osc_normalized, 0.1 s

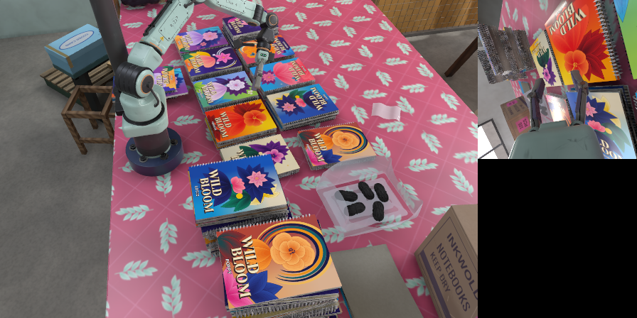R 341 114 132, -34 -67 -66, -1 71 -71, 46. Camera 127 -778 847, 11 64 -76, 98 -19 -2

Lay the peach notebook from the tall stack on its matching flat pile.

[0.045, -0.105, 0.008, 0.076, -0.007, -0.080, -0.01]
